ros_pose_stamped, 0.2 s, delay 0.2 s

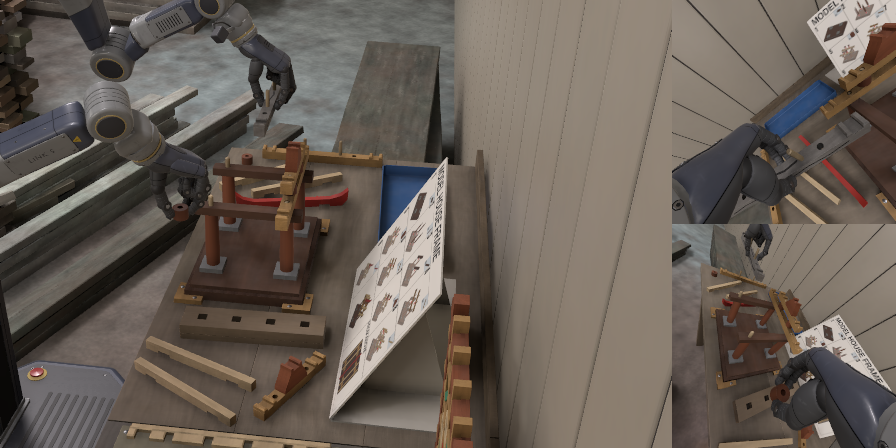R 441 -229 247, 0 0 -100, 70 72 0, 18, tips 15 29 124, 24 62 125, 6 63 125, -10 43 57, -22 41 52. L 508 245 232, -1 0 -100, -100 -2 1, 17, tips 15 -29 124, 24 -61 125, 6 -62 125, -10 -42 56, -22 -42 51. Base. Camera 821 -1495 1026, -8 85 -52, 99 12 3
right_pose: {position: {x: 0.4415, y: -0.2294, z: 0.2472}, orientation: {x: 0.377, y: 0.926, z: -0.001, w: 0.002}}
right_gripper: {position: 0.0185}
right_thumb: {thumb_x: 0.0146, thumb_y: 0.0289, thumb_z: 0.1240}
right_index: {index_x: 0.0238, index_y: 0.0617, index_z: 0.1250}
right_middle: {middle_x: 0.0062, middle_y: 0.0631, middle_z: 0.1249}
right_ring: {ring_x: -0.0103, ring_y: 0.0428, ring_z: 0.0570}
right_little: {little_x: -0.0221, little_y: 0.0415, little_z: 0.0520}
left_pose: {position: {x: 0.5077, y: 0.2446, z: 0.2319}, orientation: {x: 0.713, y: -0.701, z: -0.003, w: 0.003}}
left_gripper: {position: 0.0175}
left_thumb: {thumb_x: 0.0150, thumb_y: -0.0291, thumb_z: 0.1242}
left_index: {index_x: 0.0237, index_y: -0.0614, index_z: 0.1254}
left_middle: {middle_x: 0.0062, middle_y: -0.0617, middle_z: 0.1249}
left_ring: {ring_x: -0.0104, ring_y: -0.0421, ring_z: 0.0561}
left_little: {little_x: -0.0219, little_y: -0.0416, little_z: 0.0510}
base: {forward: 0.0000, left: 0.0000, turn_left: 0.000}

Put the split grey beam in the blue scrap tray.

right_pose: {position: {x: 0.4419, y: -0.2297, z: 0.2473}, orientation: {x: 0.377, y: 0.926, z: 0.000, w: 0.001}}
right_gripper: {position: 0.0032}
right_thumb: {thumb_x: 0.0157, thumb_y: 0.0378, thumb_z: 0.1223}
right_index: {index_x: 0.0227, index_y: 0.0576, index_z: 0.1239}
right_middle: {middle_x: 0.0063, middle_y: 0.0570, middle_z: 0.1229}
right_ring: {ring_x: -0.0103, ring_y: 0.0428, ring_z: 0.0560}
right_little: {little_x: -0.0221, little_y: 0.0415, little_z: 0.0510}
left_pose: {position: {x: 0.6082, y: 0.2411, z: 0.2310}, orientation: {x: 0.716, y: -0.698, z: 0.000, w: -0.001}}
left_gripper: {position: 0.0026}
left_thumb: {thumb_x: 0.0161, thumb_y: -0.0422, thumb_z: 0.1205}
left_index: {index_x: 0.0225, index_y: -0.0540, index_z: 0.1233}
left_middle: {middle_x: 0.0059, middle_y: -0.0555, middle_z: 0.1224}
left_ring: {ring_x: -0.0106, ring_y: -0.0423, ring_z: 0.0558}
left_little: {little_x: -0.0212, little_y: -0.0408, little_z: 0.0516}
